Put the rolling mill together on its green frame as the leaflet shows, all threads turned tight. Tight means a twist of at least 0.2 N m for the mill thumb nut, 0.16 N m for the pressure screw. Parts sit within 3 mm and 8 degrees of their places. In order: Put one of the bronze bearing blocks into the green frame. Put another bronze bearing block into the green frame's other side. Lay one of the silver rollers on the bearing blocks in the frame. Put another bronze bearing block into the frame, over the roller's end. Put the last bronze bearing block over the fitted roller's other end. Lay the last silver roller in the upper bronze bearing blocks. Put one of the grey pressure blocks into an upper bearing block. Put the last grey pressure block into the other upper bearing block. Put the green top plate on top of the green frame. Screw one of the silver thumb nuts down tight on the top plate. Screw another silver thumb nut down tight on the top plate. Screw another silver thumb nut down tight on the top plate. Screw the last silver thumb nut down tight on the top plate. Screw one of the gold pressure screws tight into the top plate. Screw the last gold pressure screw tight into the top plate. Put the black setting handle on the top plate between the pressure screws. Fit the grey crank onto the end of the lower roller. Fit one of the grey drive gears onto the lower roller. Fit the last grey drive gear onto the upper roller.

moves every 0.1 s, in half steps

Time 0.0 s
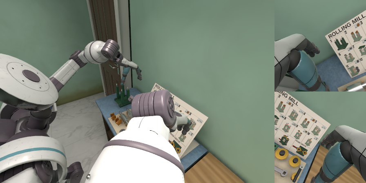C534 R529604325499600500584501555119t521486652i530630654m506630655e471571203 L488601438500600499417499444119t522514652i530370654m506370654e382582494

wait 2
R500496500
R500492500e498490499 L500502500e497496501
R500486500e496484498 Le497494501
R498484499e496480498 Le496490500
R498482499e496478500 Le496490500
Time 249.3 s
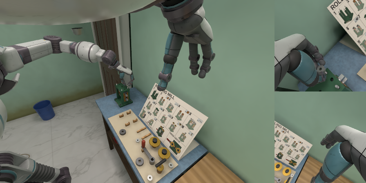C534 R529538325500600500584501555119t521486652i530630654m506630655e458487206 L478626471501600499402501478017t521461653i533423655m508425654e342553494

hold
L503504499
L502508501
L500510500499500497500
L499510502
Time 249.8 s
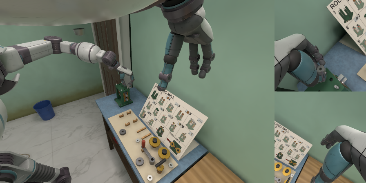C534 R529539325499600500584501555119t521486652i530630654m506630655e458487206 L478628471502600499402502478017t521461653i533423655m508425654e342554494

L500510500
L500510500
L500510500
L500510500
L500512500
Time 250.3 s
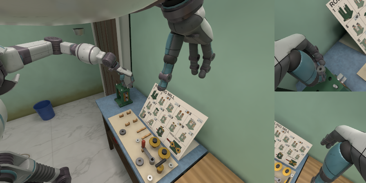C534 R529538325499600500584501555119t521486652i530630654m506630655e458487206 L478630471502600499402502478017t521461653i533424655m508425654e341555494

L500512500
L500512500
L500512500
L500510500
L500498500t500491498i500505499m501503500
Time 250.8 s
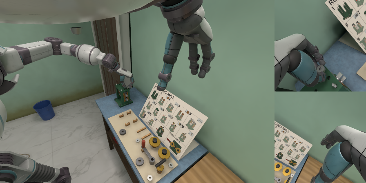C534 R529538325500600500584501555119t521486652i530630654m506630655e458487206 L478632472502600499402502478017t521461653i533424654m508425654e342556494

L500498500
hold
hold
hold
hold
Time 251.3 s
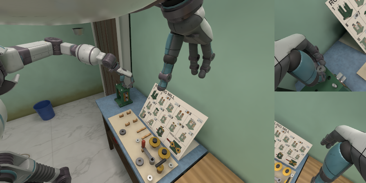C534 R529538325499600500584501555119t521486652i530630654m506630655e459487206 L478632472502600499402502478017t521461653i534424655m510424655e342556494

L501500498502526501500e502484501
L501500498502550501500
L502500501502564501500
L502500501499562502500
L502500501499562502500
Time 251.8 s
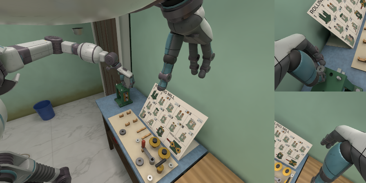C534 R529538325500600500584501555119t521486652i530630654m506630655e459488206 L478632472501600500402501521017t521462653i534424655m510424655e343554494

L502500501499564502500e520538496
L502500501500566500500e527556493
L502500501500572500500
L501500503499576502500
L504500502499580502500
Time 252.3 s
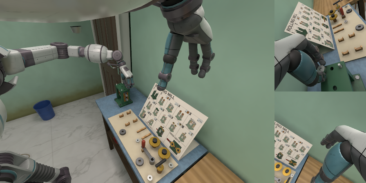C534 R529538325500600499584501555119t521486652i530630654m506630655e458487206 L478631472502600499432502573017t521461653i534424655m510424655e351564492

L504500502499582502500t502491498m499504498e582516484
L502500501499582502500
L501500503501582503500
L501500503501564503500
L502500501503534503500
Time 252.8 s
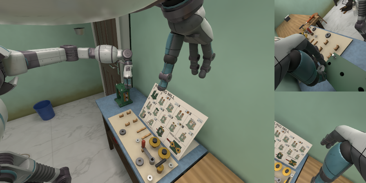C534 R529538325500600499584501555119t521486652i530630654m506630655e458487206 L479631472502600497488503599017t523461654i534423655m509425655e370568487

L500498500503510503500
L499498502t499492498i498506498
hold
Lt499494498i499504498m500502499
Lt500498500i500502500m500501500
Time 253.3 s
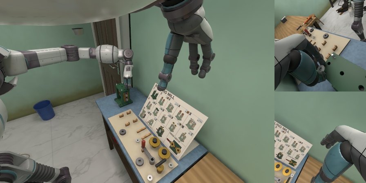C534 R529538325499600500584501555119t521486652i530630654m506630655e458488206 L479631472501600498490502599017t522462653i534423655m509425654e372567487

Lt501500500i501500500m500499500
Lt500501500i501500500
Lt500501500i500499500
Lt500501500m500499500
Lt500503500i499497500m500497500
Lt499505499i499494499m500493499
hold
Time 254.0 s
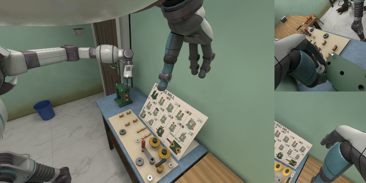C534 R529538325499600500584501555119t521486652i530630654m506630655e459488206 L479631472500600499489501599028t522466653i534418655m509419654e372567487

Lt499502500i500497500m500496500
L501502498
L501504487498500499500i500501500e503496499
L504506477496500500500
L508502477
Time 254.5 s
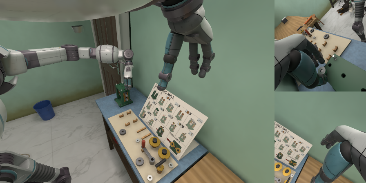C534 R529538325500600500584501555119t521486652i530630654m506630655e458487206 L479632470501600497489503599034t522471654i534417654m509416654e372567487

L510504483
L512502488t499495499
L512502488t499492498
L510502487t499490498
L508500486t500489498
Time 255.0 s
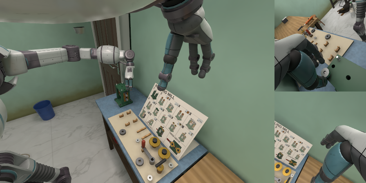C534 R529539325499600499584501555119t521486652i530630654m506630655e458487206 L482632468500600497489503599037t519473654i534417654m509416654e374568486

L505500485t502488498
L503500484t504487498
L498500484t505487498
L496500485t507488498
L491498485t509490499
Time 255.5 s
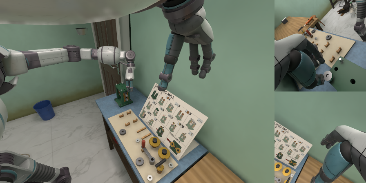C534 R529539325499600499584501555119t521486652i530630654m506630655e458487206 L483632465500600497490503599027t516464652i534417654m509416654e375568485

L489498486
L487500490t510496500
L485502493t509500501
L485502500t508504501
L486502502t506508502
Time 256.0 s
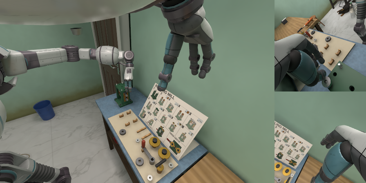C534 R529538325499600500584501555119t521486652i530630654m506630655e458487206 L480632462501600497490503599019t525455651i534417654m509416654e373568486

L485502504t504511502
L487504505t502513503
L487504510t500515503
L488504512t498516503
L488504517t497518503
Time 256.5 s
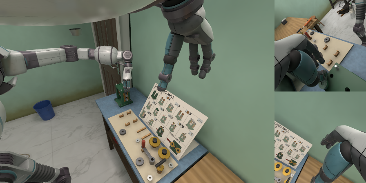C534 R529538325499600500584501555119t521486652i530630654m506630655e458487206 L478631462500600497490503599022t527458651i534417654m509416654e370568487

L492506518t496519503e493494506
L495506520t494521503
L499506522t492522503
L504506521t489521502
L509506519t488515501
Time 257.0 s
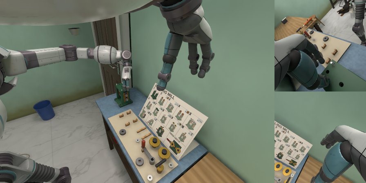C534 R529538325500600500584501555119t521486652i530630654m506630655e459488206 L476632466500600497489503599043t524479655i534417654m509416654e369567488

L510502511t489505500
L510500507t493499500
L509500504t496495500
L509502504t499492499
L509502504t503489499
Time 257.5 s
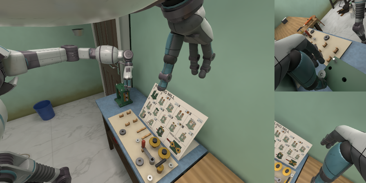C534 R529538325500600500584501555119t521486652i530630654m506630655e459488206 L479632468500600497489503599041t516478654i534417654m509416654e372568487

L510502502t504488499
L512500499t505488499
L512498492t504488498
L512498488t503488498
L510498487t502487498
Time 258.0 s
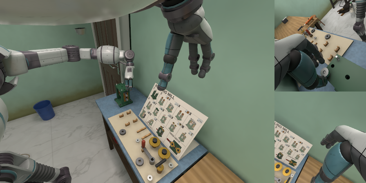C534 R529538326499600499584501555119t521486652i530630654m506630655e459488206 L482632468500600497489503599036t520473654i534417654m509416654e374568486

L507500485t503486498
L503498484t504486497
L499498482t505486497
L497498483t507487497
L494498484t509489498
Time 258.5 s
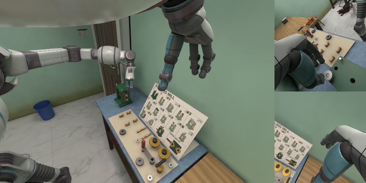C534 R529539325499600499584501555119t521486652i530630654m506630655e458488206 L483632465500600497490503599024t519460651i534417654m509416654e375568485

L490498487t509493499
L489500491t507499501
L488500492t507502501
Lt507505502
L493500501t505508502
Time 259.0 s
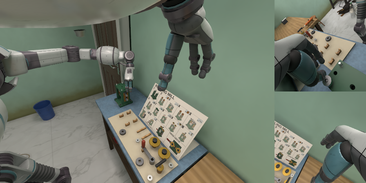C534 R529539325499600500584501555119t521486652i530630654m506630655e459488206 L481632462500600497490503599020t524456651i534417654m509416654e374569486

Lt504510503
Lt502512503
Lt502514503
L496502505t501516503
L491502505t500517503
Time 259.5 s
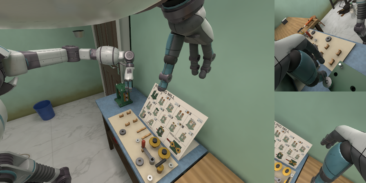C534 R529539325499600500584501555119t521486652i530630654m506630655e459488206 L481632462500600497490503599023t524459652i534417654m509416654e374569486

L487502505t500518503e488492503
L485502509t500519502
L484502511t501520502
L485506515t501521502
L486504518t501522503
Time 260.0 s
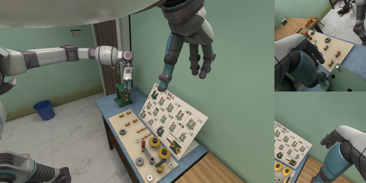C534 R529539324499600500584501555119t521486652i530630654m506630655e458487206 L479631461501600497490503599024t522460651i534417654m509416654e371568487

L488506523t501523503
L489506526t500525503
L492506527t499527503
L497506527t496529503
L502508525t491527502
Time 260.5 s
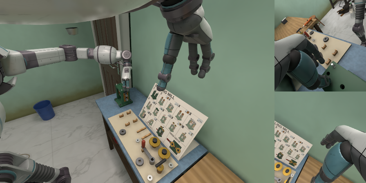C534 R528538325500600500583501555119t521486652i530630654m506630655e459487206 L476632465501600497489503599046t526482655i534417654m509416654e369568487

L508506517t491513500
L507502510t496491500
L507500508t497485499
L508500506t498482499
L508502506t499485498
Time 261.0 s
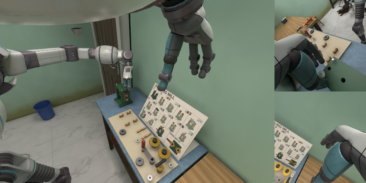C534 R529538325500600500584501555119t521486652i530630654m506630655e459487206 L478632468500600497489503599041t521477654i534417654m509416654e371568487

L511502505t499485498
L513502499t499485498
L516500494t498486498
L516500489t497486497
L515500487t497485497
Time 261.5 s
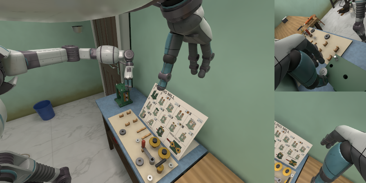C534 R529538326500600499584501555119t521486652i530630654m506630655e459487206 L481632469500600497489503599035t520472654i534417654m509416654e373568486

L512500483t498484497
L507500484t502485497
L503498484t505487497
L498498484t507490498
L496498485t508494499
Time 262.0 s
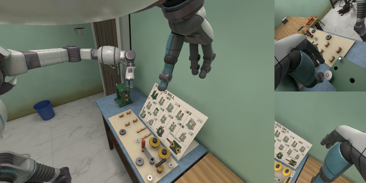C534 R529538325499600500584501555119t521486652i530630654m506630655e458487206 L483632465500600497490503599022t517458651i534417654m509416654e375568485

L494500489t508498500e494494504
L493500490t507502501
L491500491t507505502
L488502492t506507502
L486502496t506509502
